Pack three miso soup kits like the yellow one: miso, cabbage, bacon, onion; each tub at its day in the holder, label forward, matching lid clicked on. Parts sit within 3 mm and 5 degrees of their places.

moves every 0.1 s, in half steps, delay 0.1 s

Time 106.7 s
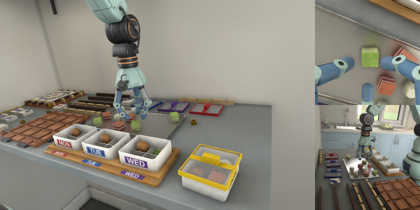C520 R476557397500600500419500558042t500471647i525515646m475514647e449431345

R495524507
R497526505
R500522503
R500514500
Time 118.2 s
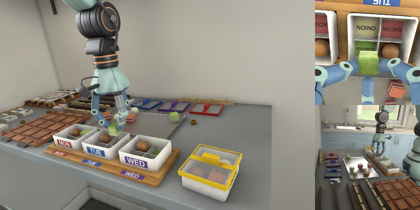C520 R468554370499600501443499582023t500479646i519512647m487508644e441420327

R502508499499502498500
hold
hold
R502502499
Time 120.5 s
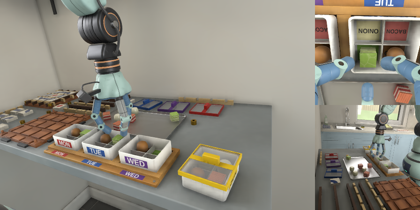C520 R468555370500600500445500584041t500471647i525515647m476514647e443421329

R522498498501500476500
R523502497503500472500
R522506498503500475500
R513506500500500484500
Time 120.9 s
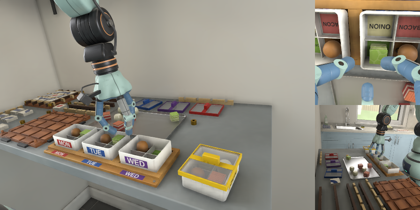C520 R473555369514599501446507584041t500471647i525515647m476514647e441420328

hold
hold
hold
R500502500
R500504500
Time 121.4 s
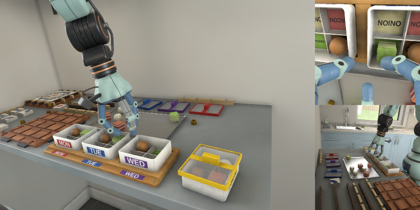C520 R474556369521598501446510584041t500471647i525515647m476514647e441421329

hold
hold
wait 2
R500502500
hold
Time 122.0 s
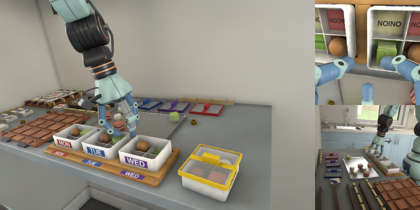C520 R474557369521598501446510584041t500471647i525515647m476514647e441421329

Ri500499500
hold
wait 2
R497502497
R498502494
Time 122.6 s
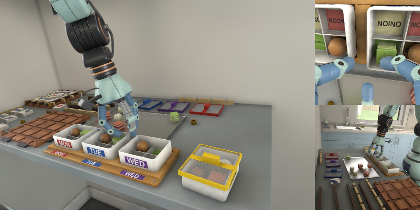C520 R474557369521598501446510584041t500471647i525514647m476514647e441421330

R498500494
hold
hold
R500496500
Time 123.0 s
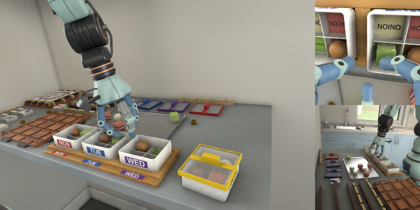C520 R474557368521598501446510584041t500471647i524514647m476514647e441421329

R498490501501500502500i501501500
R491490502500500513500
R483494504497500525500
R479498506497500528500
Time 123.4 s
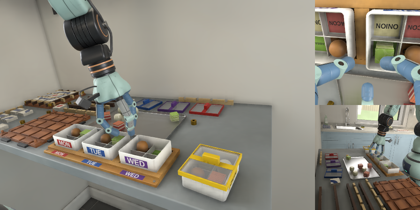C520 R473556368517599501446508584041t500471647i525514647m476514647e441420328

R481502508499500524500
R487502506501500514500
hold
hold
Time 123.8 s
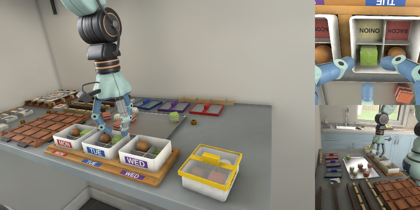C520 R469556370500600500445500584041t500471647i525515647m476514647e443421329

hold
R518490516500494500500
R538482534500488500500
R559490558500474500500
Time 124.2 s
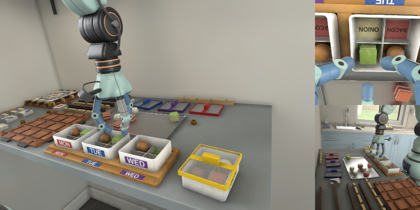C520 R470555371500600500444500583041t500471647i525515647m476514647e443421329

R581500578500458500500
R592508588500452500500
R593510590500450500500
R589512585500452500500
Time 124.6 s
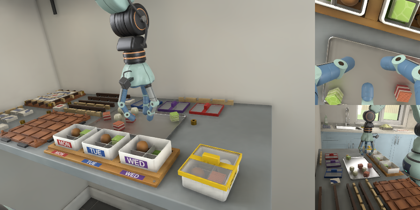C520 R486554386500600500423500564041t500471647i525515647m476514647e452428338

R585512580502454499500
R570514564502464499500
R546514545502478499500
R523510522502488499500
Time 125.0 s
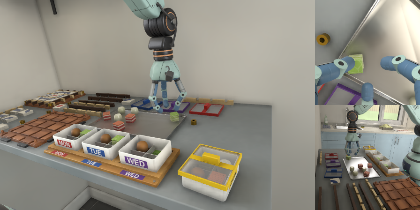C520 R504556403499600499407500536041t500471647i525515647m476514647e462441349

R507502505
hold
R500500500
R500500500502502499500
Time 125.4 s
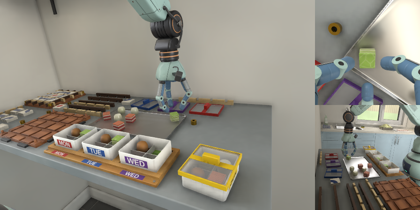C520 R507557406500600500405500531041t500471647i525515647m476514647e464444351

R502490499502508499500
R503480497500518500500
R503486497500540500500
R504496499500560500500
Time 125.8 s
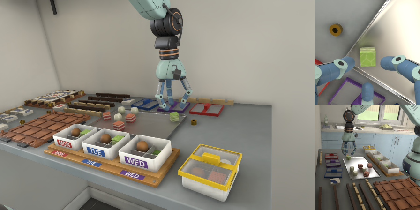C520 R507555406500600500407500537041t500471647i525515647m476514647e463443350

R504500499500568500500
R504502499500572500500
R503504497499570498500
R503504497499572498500
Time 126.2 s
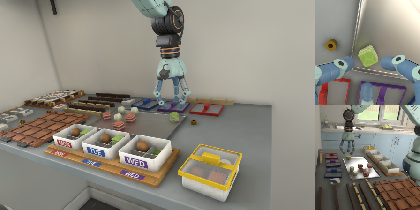C520 R508555406500600501436500577041t500471647i525515647m476514647e464443350

R502504499500572500500
R503504500500570500500
R504504499500570500500
R503504497500568500500
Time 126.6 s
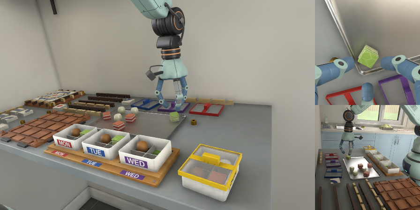C520 R509556405500600500485500599041t500471647i525515647m476514647e464443350

R502506499500558500500
R502510499500544500500
R502508499500526500500
hold
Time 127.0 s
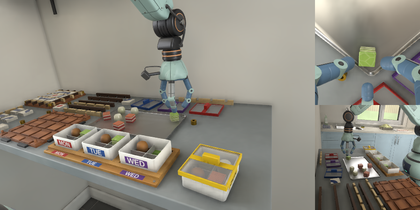C520 R509557405500600500527500596041t500471647i525515647m476514647e465444350

hold
R503510500500502500500
R506522501500504500500
R506526501
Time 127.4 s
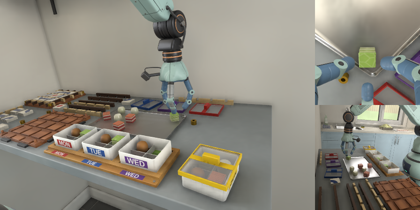C520 R509558405500600500532500595041t500471647i525515647m476514647e465445351

R503522500
hold
hold
R500500500t500506500i495497500m505497500
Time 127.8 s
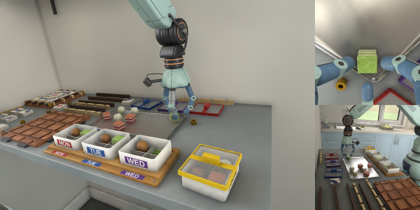C520 R510563405500600500533500594041t500471647i525515647m476514647e467447352

Rt500512500i490494500m510494500
Rt500511500i490494500m510494500
Rt500503498i496497498m504498498
Rt500503497i495496496m503499497
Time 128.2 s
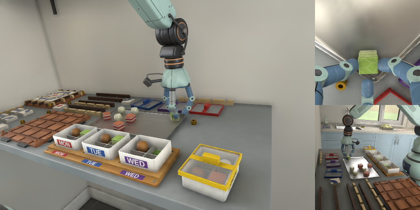C520 R510563405500600500533500594027t500479648i520512648m483510647e467447352

Ri496495496
Rt500507498i494494498m504498499
hold
hold
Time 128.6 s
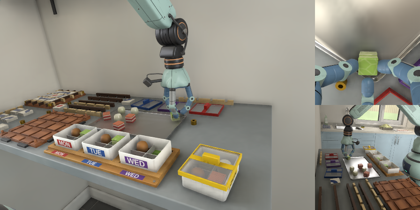C520 R510563405500600500533500594024t500479646i518512646m486508644e467447352

R497480490500498500500
R493460475500492500500i495492497
R481458438500474500500
R471470403498456501500
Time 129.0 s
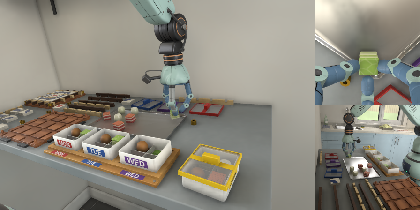C520 R509558403500600501531499595022t500480646i518513647m489507644e465444349

R466472381500444500500
R465474377500440500500
R462474376498440501500
R463476378498440501500
